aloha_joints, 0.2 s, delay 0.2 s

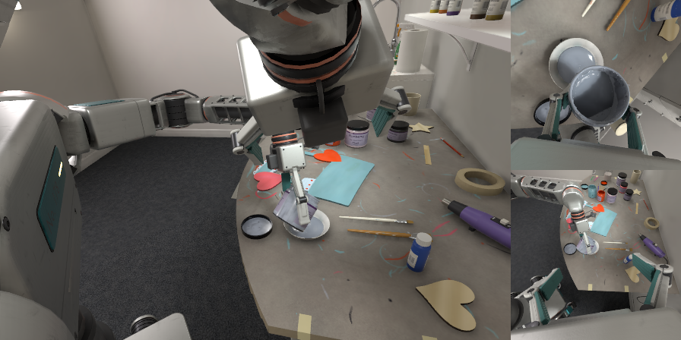R joints -3 127 45 129 -68 52 -16, 480 -167 387, 47 49 -73, 84 -51 20, 144. L joints 89 24 -81 86 -108 92 18, 583 22 84, -12 -41 -91, -21 -88 42, 88. Torso joints 213. Camera 272 -412 546, 37 77 -52, 87 -48 -9
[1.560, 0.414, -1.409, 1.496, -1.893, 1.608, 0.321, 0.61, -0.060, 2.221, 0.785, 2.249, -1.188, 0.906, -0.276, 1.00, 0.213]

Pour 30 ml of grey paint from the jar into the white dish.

[1.561, 0.414, -1.408, 1.497, -1.893, 1.609, 0.321, 0.59, -0.059, 2.221, 0.785, 2.250, -1.188, 0.906, -0.275, 1.00, 0.213]
